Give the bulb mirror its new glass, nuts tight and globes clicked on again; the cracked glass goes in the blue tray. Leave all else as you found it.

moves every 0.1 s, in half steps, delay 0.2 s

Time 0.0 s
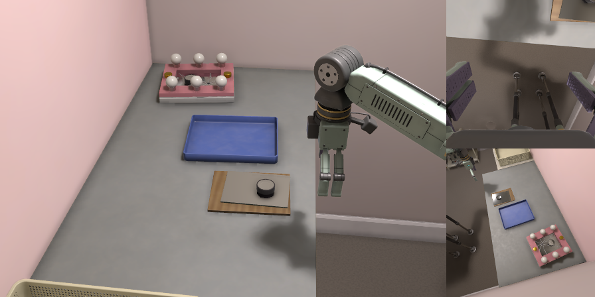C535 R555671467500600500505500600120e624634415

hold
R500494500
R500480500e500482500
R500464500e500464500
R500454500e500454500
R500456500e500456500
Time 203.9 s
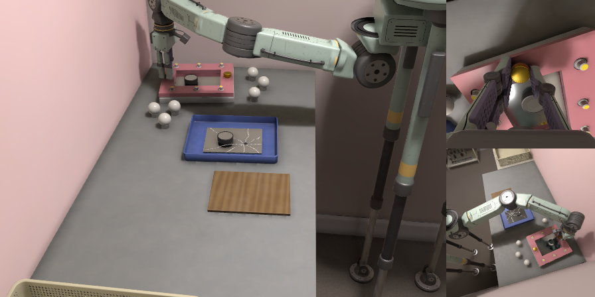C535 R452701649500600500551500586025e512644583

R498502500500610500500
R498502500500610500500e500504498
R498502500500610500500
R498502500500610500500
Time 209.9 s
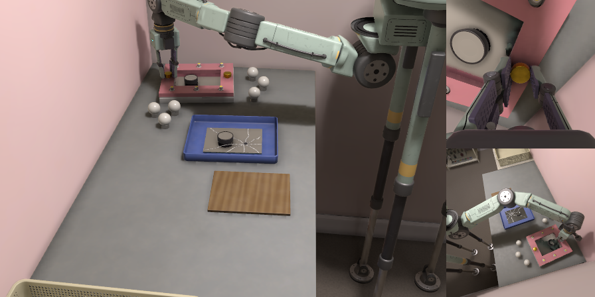C535 R452701650500600500408500461026e514637584

R500500500500608500500e496512498
R500500500500612500500
R498500500500612500500e500506498
R498500500500612500500
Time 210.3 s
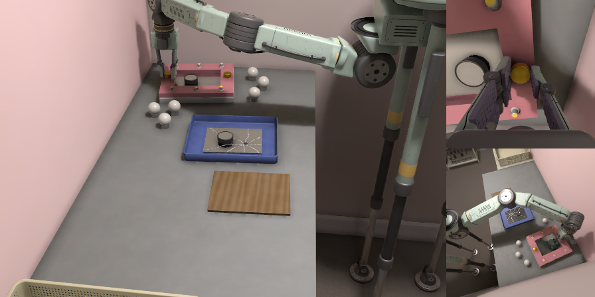C535 R452701650500600500405500532026e513640583

R498500500500610500500
R498500500500612500500e500506498
R498500500500612502500
R498500500500612502500
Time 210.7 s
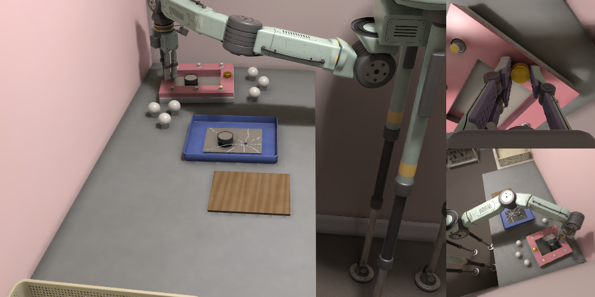C535 R452701650501600500460500592026e513642583

R498500500500612500500e500506498
R498500500500610500500
R498500500500610500500
R498500500500612500500e500508496
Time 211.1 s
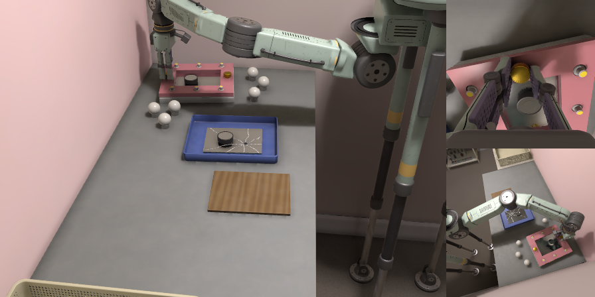C535 R452701649501600500531500595026e512643583

R498500500500612502500
R498500500500610500500e500506498
R498500500500610500500
R498500502500610500500e500506500
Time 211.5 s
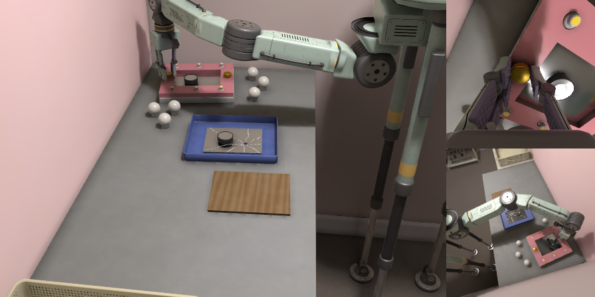C535 R452701649500600499591500540026e512645582

R498500502500610500500
R498500502502612500500e500504496
R498500500502610500500
R498500502500610500500e500504502
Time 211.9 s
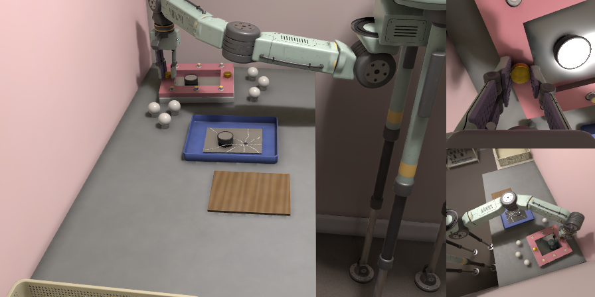C535 R452701649500600500587500451026e512647582

R498500502500612500500
R498500502500612500500e502502498
R500500502500612500500
R500500502500612500500
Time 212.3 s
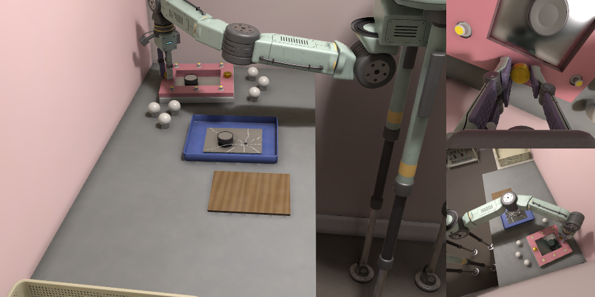C535 R452701649500600500523500403026e512648582

R500500500502610500500e498502498
R500500500502602500500
R500500500500566500500
R500500500500524500500
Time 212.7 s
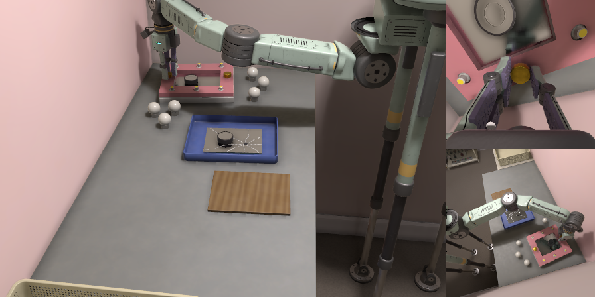C535 R452701649500600500445500416026e511649582

hold
hold
R500500500500500500508
hold
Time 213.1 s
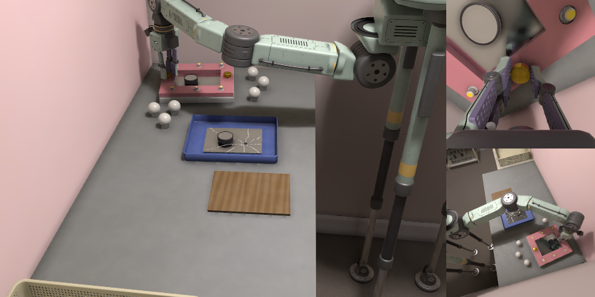C535 R452701649500600500437500423026e511649582

hold
hold
R500500500500474500500
R500500500500430500500e500492502
